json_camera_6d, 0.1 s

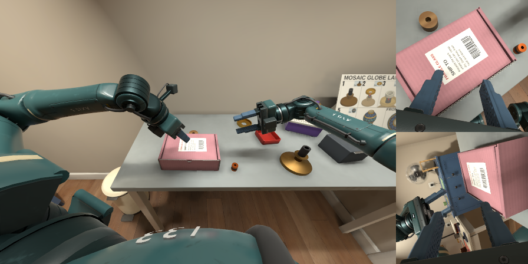R 148 -26 483, -94 25 22, 33 72 60, 50. L -60 9 452, 37 43 82, 69 46 -55, 50. Base. Head 24 40. Camera 466, 0 -77 -64
{"right": {"position": [0.148, -0.026, 0.483], "rotation": [0.006, -0.643, 0.766, 0.334, 0.723, 0.605], "gripper": 0.050}, "left": {"position": [-0.060, 0.009, 0.452], "rotation": [0.618, -0.775, 0.128, 0.695, 0.463, -0.551], "gripper": 0.050}, "base": [0.000, 0.000, 0.000], "head": [0.418, 0.700]}

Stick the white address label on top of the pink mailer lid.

{"right": {"position": [0.148, -0.026, 0.483], "rotation": [0.006, -0.643, 0.766, 0.334, 0.723, 0.604], "gripper": 0.050}, "left": {"position": [-0.089, 0.002, 0.423], "rotation": [0.620, -0.773, 0.131, 0.694, 0.463, -0.551], "gripper": 0.050}, "base": [0.000, 0.000, 0.000], "head": [0.418, 0.699]}
